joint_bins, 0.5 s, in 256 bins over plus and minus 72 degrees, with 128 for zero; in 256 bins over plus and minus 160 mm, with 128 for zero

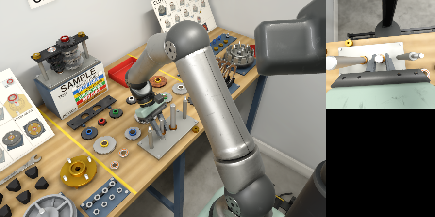R joints 15 36 2 104 -8 70 -7, 430 -114 56, -50 0 -86, 0 100 0, 24. Torso joints 547. Base. Camera -32 361 816, 49 -52 -70, -75 -66 -3

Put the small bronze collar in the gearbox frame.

128 133 128 128 128 124 129 87 128 128 128 128
